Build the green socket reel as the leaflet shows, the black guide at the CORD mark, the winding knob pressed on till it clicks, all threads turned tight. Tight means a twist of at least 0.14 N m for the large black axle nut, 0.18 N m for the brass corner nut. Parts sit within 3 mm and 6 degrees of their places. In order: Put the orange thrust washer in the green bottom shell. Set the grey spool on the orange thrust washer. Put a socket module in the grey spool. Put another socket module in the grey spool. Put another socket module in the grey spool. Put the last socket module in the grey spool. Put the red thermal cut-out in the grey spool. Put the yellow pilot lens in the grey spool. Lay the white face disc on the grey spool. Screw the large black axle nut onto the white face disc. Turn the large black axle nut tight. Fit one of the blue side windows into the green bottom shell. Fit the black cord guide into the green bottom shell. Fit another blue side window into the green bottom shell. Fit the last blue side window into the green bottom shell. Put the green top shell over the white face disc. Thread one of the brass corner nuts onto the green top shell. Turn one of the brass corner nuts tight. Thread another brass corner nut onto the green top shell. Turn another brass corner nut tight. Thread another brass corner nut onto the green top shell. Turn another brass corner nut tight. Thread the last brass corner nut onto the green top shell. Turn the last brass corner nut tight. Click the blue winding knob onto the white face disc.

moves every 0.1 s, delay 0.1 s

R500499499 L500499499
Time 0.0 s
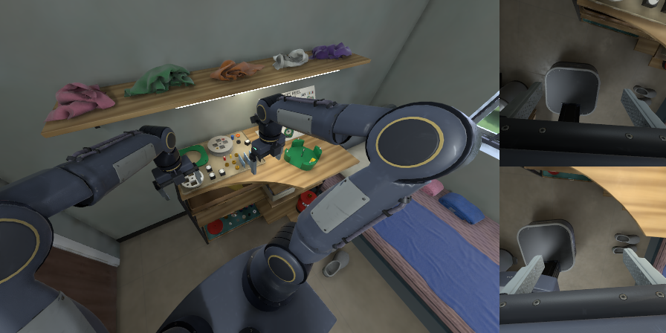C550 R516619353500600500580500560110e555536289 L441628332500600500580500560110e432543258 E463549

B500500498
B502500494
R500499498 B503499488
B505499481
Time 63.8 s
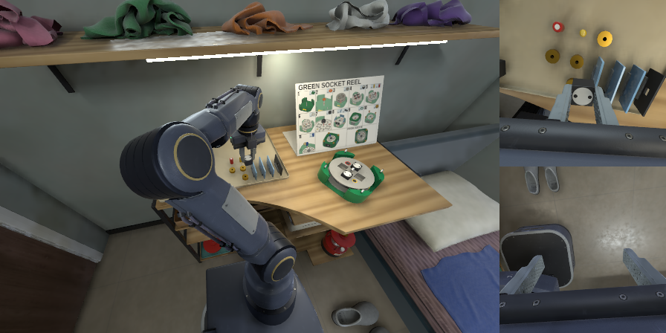C547 R605619161500600500520500402110e531537153 L504611361500600500593500537029e477539290 E578547

L559493500500494500500
L558494499500494499500
L557494500500495499500
L558494500500495499500
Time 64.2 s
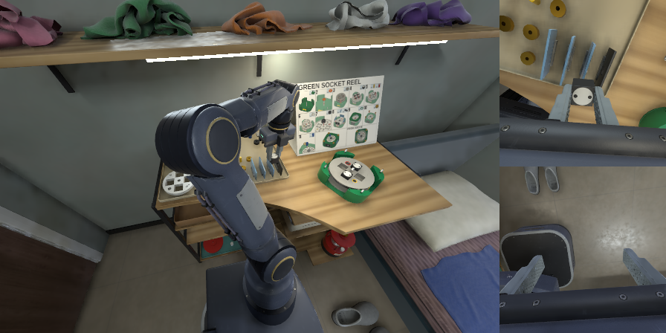C547 R605619161500600500520500402110e531537153 L528608361500600500589500545029e487536298 E578547

L558495500500495499500
L558496500500495499500
L558497499500495500500
L557497500501495500500
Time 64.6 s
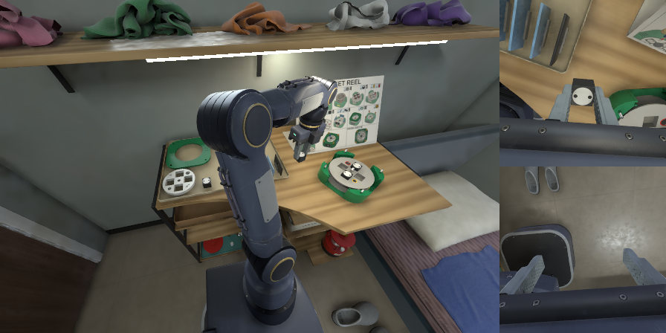C547 R605619161500600500520500402110e531537153 L553606361500600499586501551029e501536308 E578547

L557498500501495499500
L556499500500495499500
L557499499500495499500
L552499499500495500500
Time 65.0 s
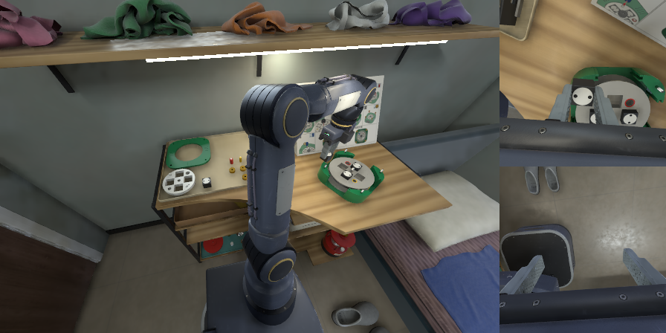C547 R605619161500600500520500402110e531537153 L577606361499600499582501557029e517538315 E578547

L545500499501496499500
L527506500
L508510500500499499500
L498508500
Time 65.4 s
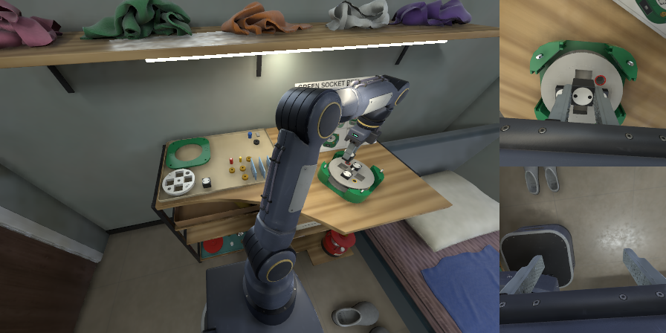C547 R605619161500600500520500402110e531537152 L592607361500600500579500561029e527540318 E578547

hold
L499500500
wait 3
L498499499
hold
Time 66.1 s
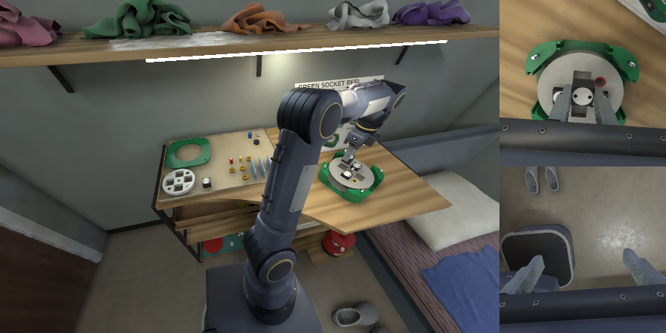C547 R605619161500600500520500402110e531537153 L592609361500600500579500561029e527540318 E578547

L498499499
hold
hold
hold
L500507500
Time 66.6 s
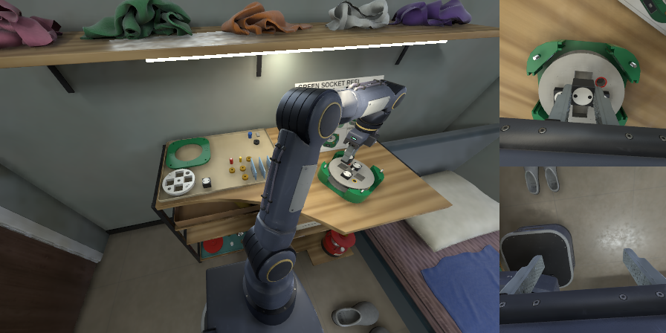C547 R605619161500600500520500402110e531537153 L592609361500600500579500561029e527540318 E578547

L500514500501500500500
L499516500
L499513499
L499510500
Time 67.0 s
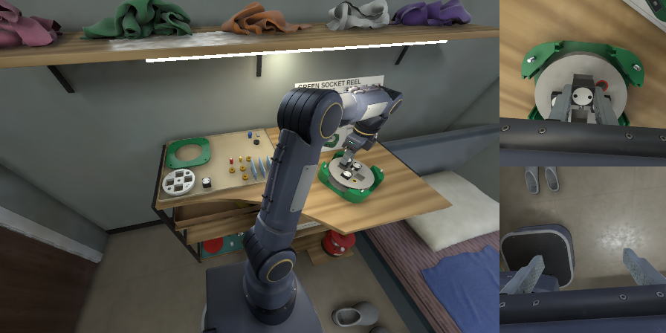C547 R605619161500600500520500402110e531537153 L592614361500600500579500561029e528540318 E578547

L499508500
L499506500
L500505499
L500505499
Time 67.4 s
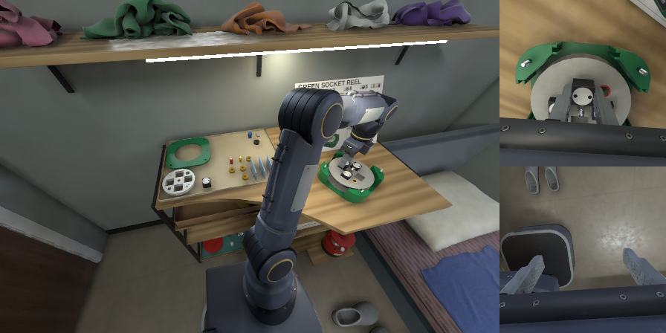C547 R605619161500600500520500402110e531537153 L592618361500600500579500561029e528541319 E578547

L499506500
L499504500
hold
hold
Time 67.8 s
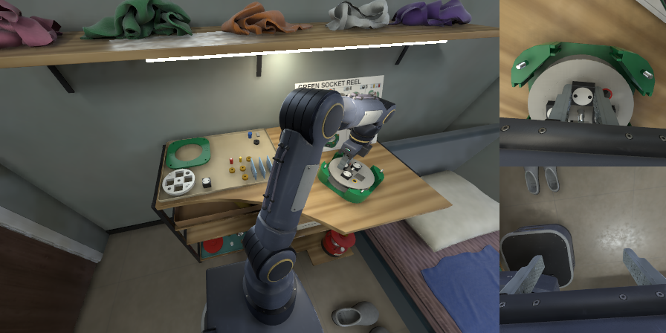C547 R605619161500600500520500402110e531537153 L592620361500600500579500561029e529541319 E578547

L499499500500500500511
hold
hold
hold
hold
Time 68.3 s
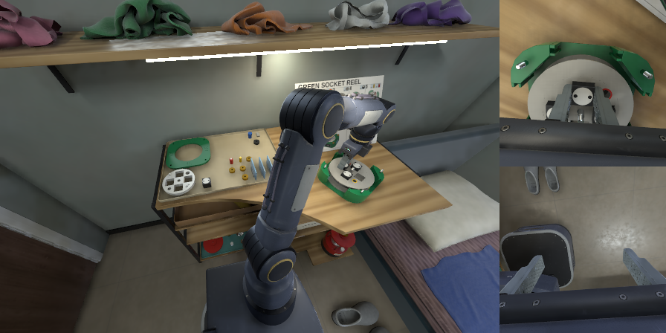C547 R605619161500600500520500402110e531537153 L592620361500600500579500561038e529541319 E578547

hold
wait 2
L499492499
L498484499
L488475499500501500500
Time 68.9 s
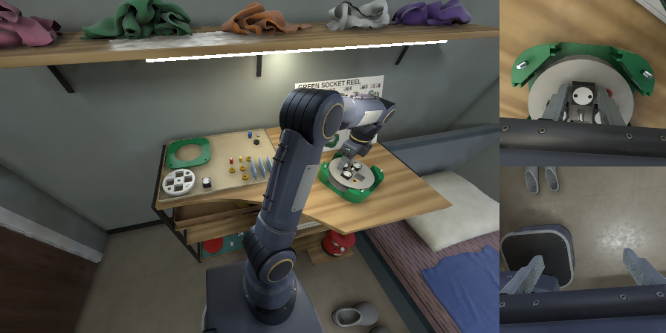C547 R605619161500600500520500402110e531537152 L592618361500600500579500561040e528541318 E578547

L475472499500502500500
L458480499500504500500
L447495499500505500500
L442503499500505500500
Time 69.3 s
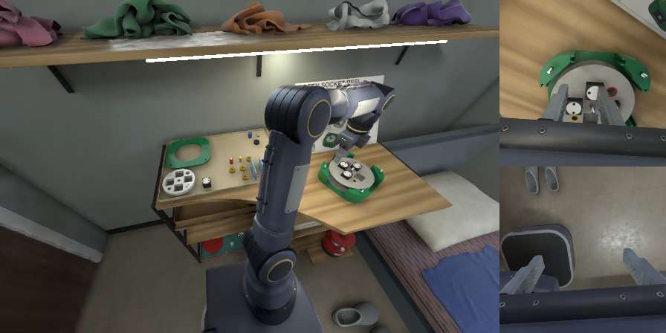C547 R605619161500600500520500402110e531537153 L579609360500600501581500558040e514537314 E578547

L441504499500505500500
L440504499499506501500
L440504499499506501500
L442504498500505500500
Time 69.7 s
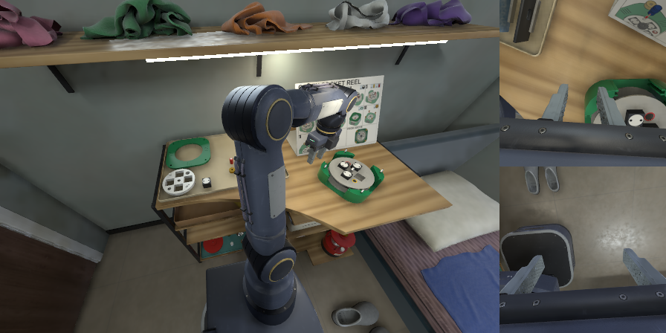C547 R605619161500600500520500402110e531537153 L555611360500600500586500551040e498536306 E578547

L441504497500505500500
L442504496500505501500
L442505496500506501500e468505477
L441504494500506500500
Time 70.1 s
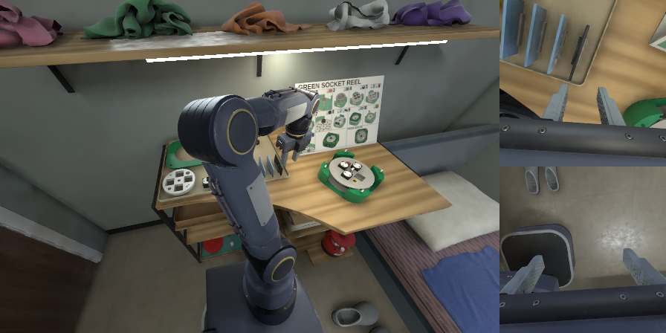C547 R605619161500600500520500402110e531537153 L534613359500600500589500546040e488536299 E578547

L442504493500505500500
L442504491500505501500
L443504491500505501500
L442504490499505501500e476512475
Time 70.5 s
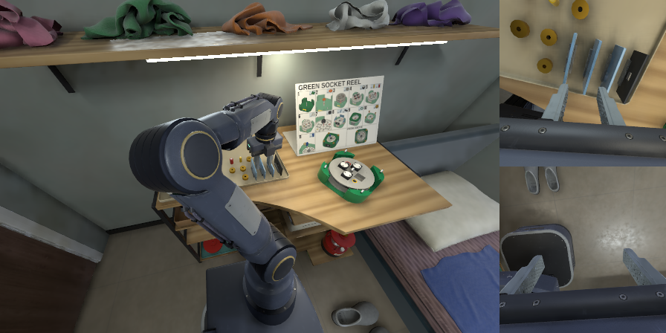C547 R605620161500600500520500402110e531537153 L507615356500600500593499537040e473541285 E578547

L444504489499505501500
L444505489500506501500
L443504488500506501500
L442504488500505500500e480516478
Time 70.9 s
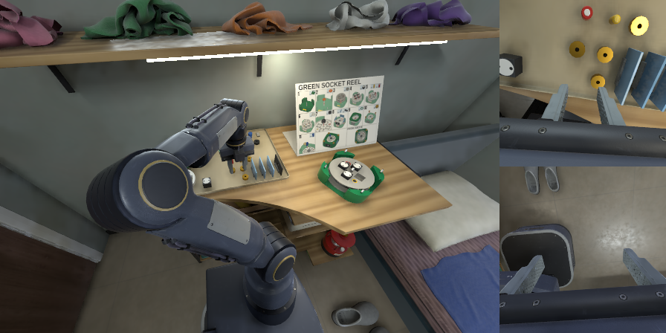C547 R605619161500600500520500402110e531537153 L483617351500600500596500530040e464546275 E578547

L444504489500505500500e481517482
L454504491500504501500e486514487
L466502494500503501500
L481500497
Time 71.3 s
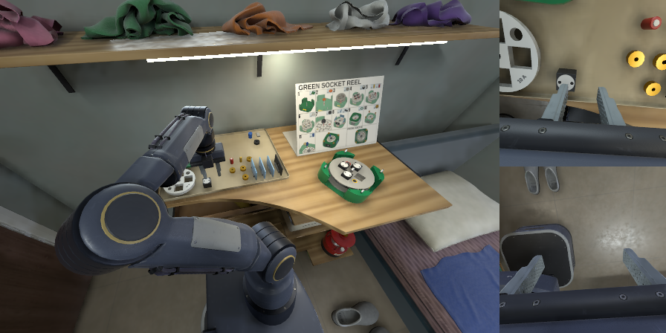C547 R605619161500600500520500402110e532537153 L463619347501600500597499523040e458552269 E578547

hold
hold
hold
L500500500
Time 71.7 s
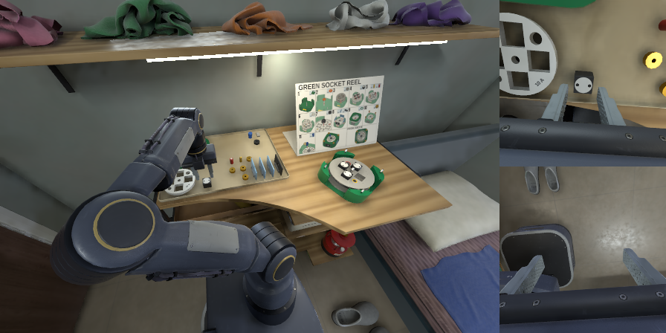C547 R605619161500600500520500402110e532537153 L459619346500600500597500522040e457553269 E578547

hold
L501500501
hold
L501500501
hold
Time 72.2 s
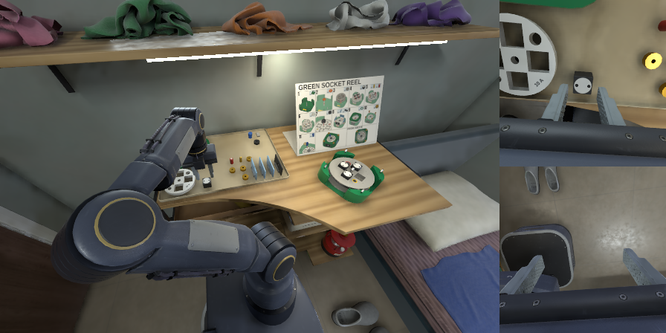C547 R605619161500600500520500402110e532537153 L459619347500600500597500523040e457553269 E578547

hold
L500508500
L500516500
L501519500
L501516500
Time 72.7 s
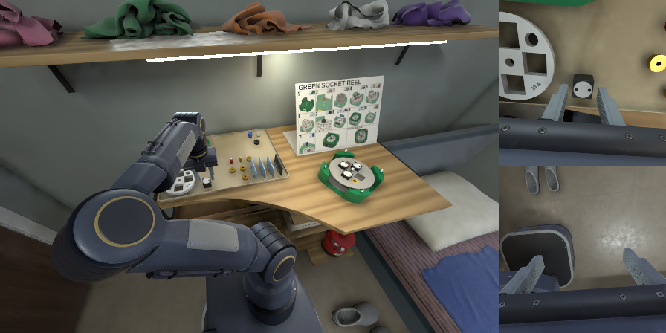C547 R605619161500600500520500402110e532537153 L459624347500600500597500523040e457553270 E578547

L501510500
hold
hold
L500499500500500501460
L500500500
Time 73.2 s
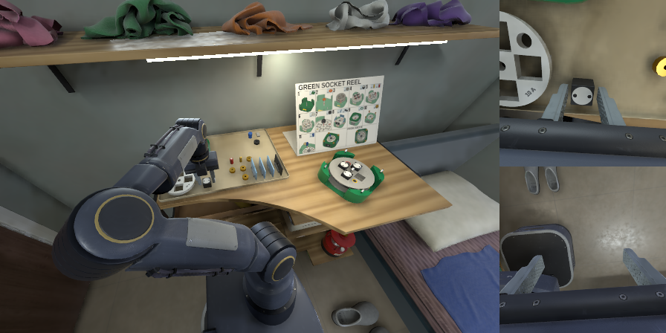C547 R605619161500600500520500402110e532537153 L460627347500600500597500523040e456553270 E578547

hold
hold
hold
hold
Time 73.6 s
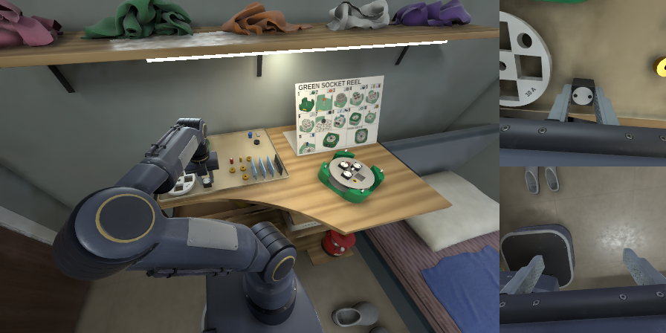C547 R605619161500600500520500402110e532537153 L460627347499600500597500523029e457553270 E578547

hold
hold
L500492500
L502483500
L510472502e506495499
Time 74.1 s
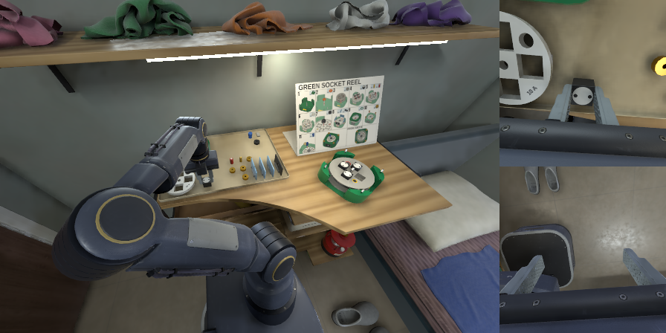C547 R605619161500600500520500402110e532537153 L460624346499600500597501523029e457553270 E578547

L522468504500498499500e509491503
L538476507500496500500e513487508
L550487509500496500500
L557493510499496500500
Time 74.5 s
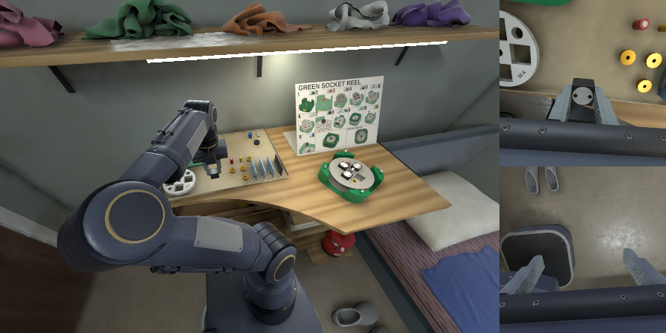C547 R605620161500600500520500402110e532537153 L474614349499600500596501527029e463548272 E578547

L557494510500495499500
L557494510500495499500
L557494510500495499500e518489523
L557494511500495499500e518490525
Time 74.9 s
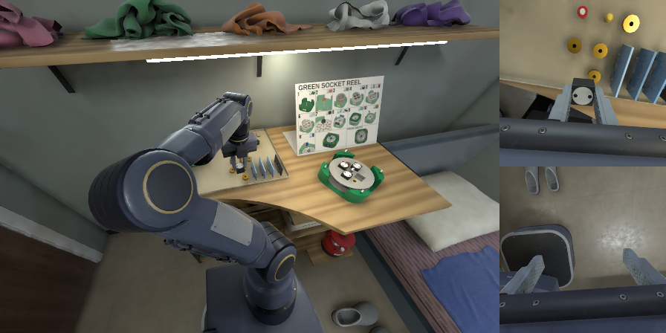C547 R605620161500600500520500402110e531537153 L497612353499600500594501533029e471542281 E578547

L557493511500495499500
L555493510500495499500
L557494509500495500500
L556494507501495500500
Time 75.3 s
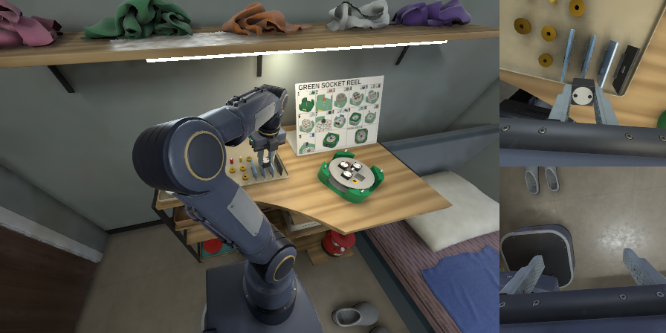C547 R605619161500600500520500402110e531537153 L520609357499600499592501540029e481537292 E578547

L557494503501495499500
L555493498500496499500
L556494494500496499500
L557495492500495499500
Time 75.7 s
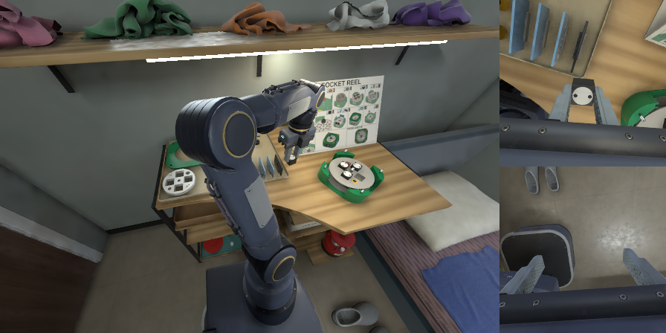C547 R605619161500600500520500402110e531537153 L544607357500600500589501546029e491536301 E578547

L556497490500495499500
L556498490500495500500
L556499490500495500500
L557499490500495499500
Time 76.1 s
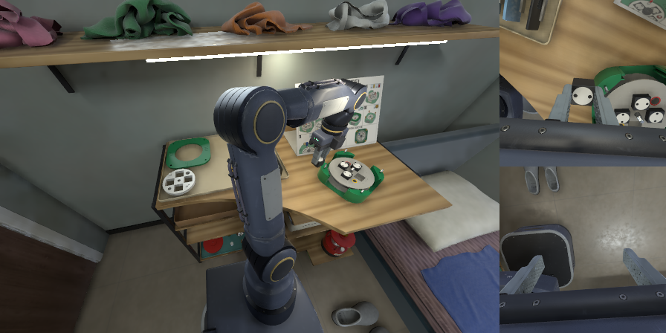C547 R605619161500600500520500402110e531537153 L568606353499600500585501553029e504536310 E578547

L556500490500495499500
L554500491501495499500
L554500491501496499500
L551499491500496499500
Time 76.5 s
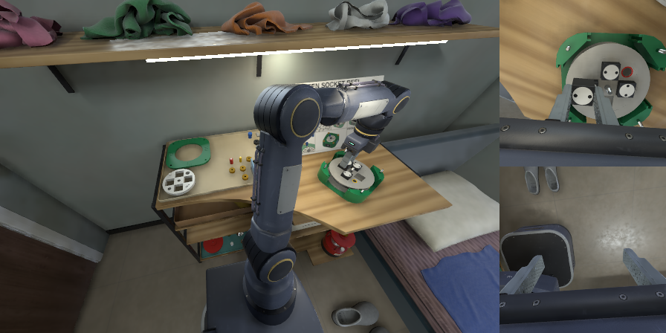C547 R605619161500600500520500402110e531537153 L591606349500600500581500558029e521538316 E578547

L543500492500496500500
L524505495
L508510498
L499508500
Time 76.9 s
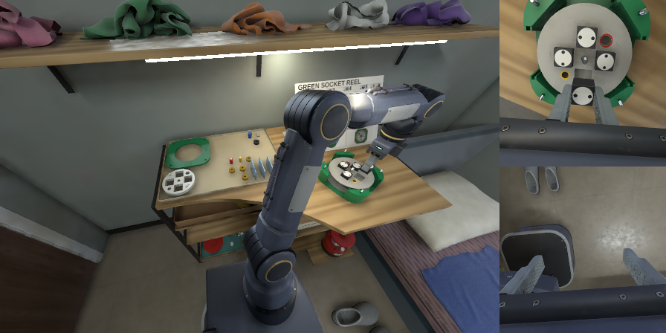C547 R605620161500600500520500402110e531537153 L603608347500600500579500561029e531541318 E578547

hold
L499500500
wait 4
L498498500
hold
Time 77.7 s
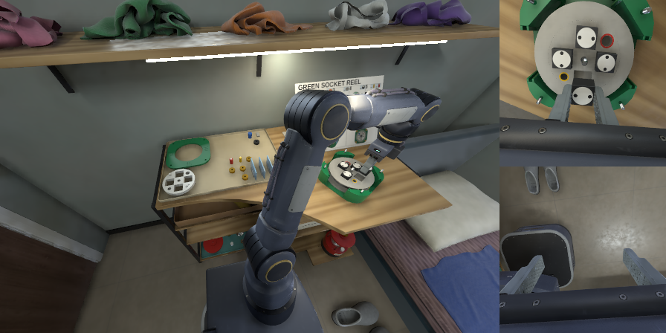C547 R605619161500600500520500402110e531537153 L603609347500600500579500561029e531541318 E578547

hold
hold
L500507499
L500515499500500499500
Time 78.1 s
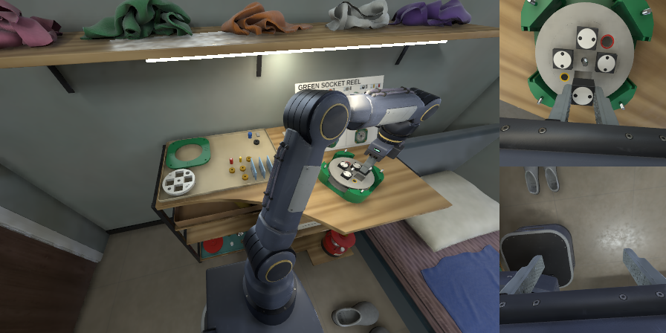C547 R605619161500600500520500402110e531537153 L603610347500600500579500561029e531541318 E578547

L499517499
L499513500
L499510500
L499508500
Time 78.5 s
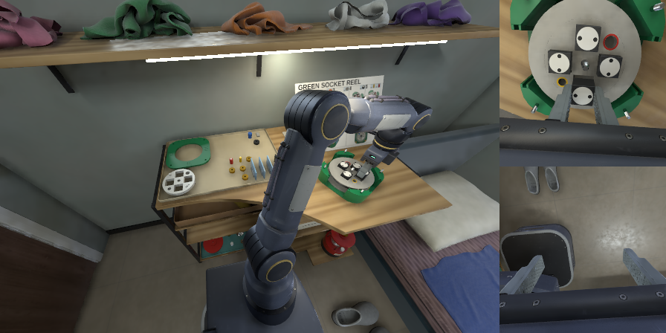C547 R605619161500600500520500402110e531537153 L603616347500600500579500561029e531541319 E578547

L499506500
L499505500
L499506499
L499506500
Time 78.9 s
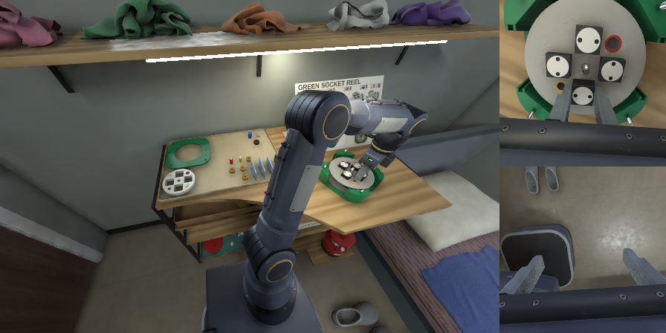C547 R605620161500600500520500402110e531537153 L603619347500600500579500561029e531542319 E578547

L500504500
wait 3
L499500499500500500511
hold
hold
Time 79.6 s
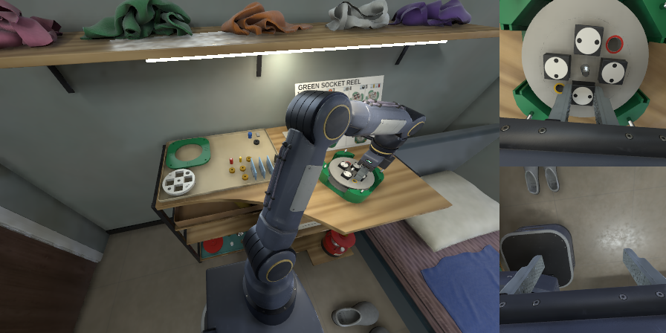C547 R605619161500600500520500402110e531537153 L603620347500600500579500561029e532542319 E578547

hold
hold
hold
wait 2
L499492500
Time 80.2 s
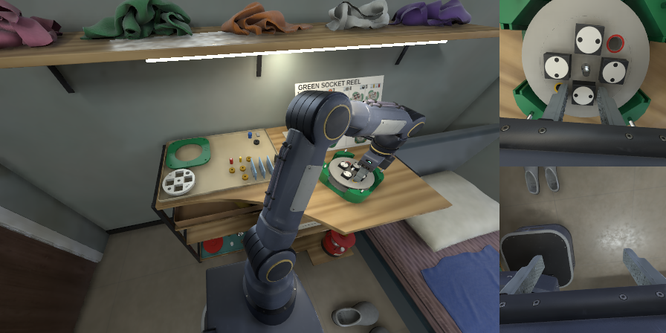C547 R605619161500600500520500402110e531537153 L603620347500600500579500561040e532542319 E578547

L497484501500500500487
L486477503500501500500
L472476506500502500500
L458484510500503500500
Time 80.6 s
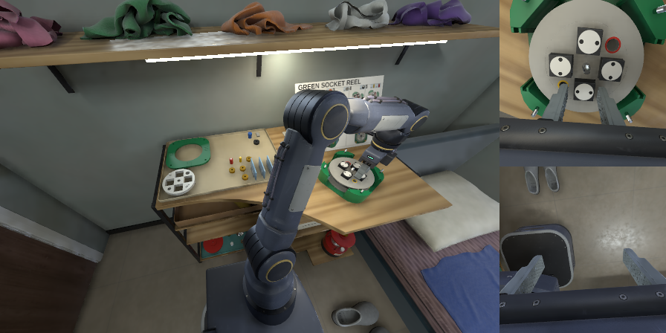C547 R605620161500600500520500402110e531537153 L599614348500600500580500561029e526540318 E578547

L448494513500504500500
L444499514500504500500
L442500514500504500500
L444500513500504500500
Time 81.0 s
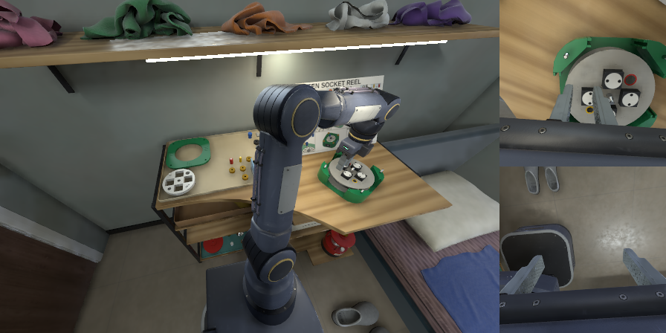C547 R605619161500600500520500402110e531537153 L578611353501600500583499556027e510536313 E578547

L444500513500504501500
L444499513500504501500
L445500513500503500500
L444500513500503500500
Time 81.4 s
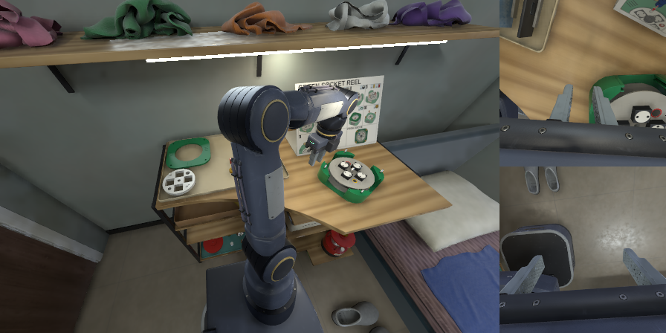C547 R605619161500600500520500402110e531537153 L555611359501600500586499551027e498535305 E578547

L443500513500504501500
L444499514500504501500
L445500513500504501500
L445500513500504500500
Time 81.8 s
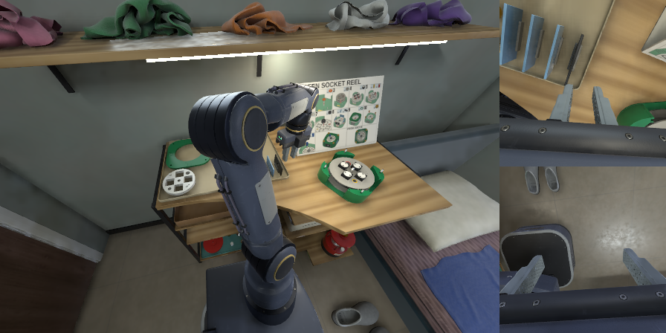C547 R605619161500600500520500402110e531537153 L532611364501600500588500547027e491535299 E578547

L444500514500504500500
L443500514500504501500
L444500514500504501500
L443500514500504501500
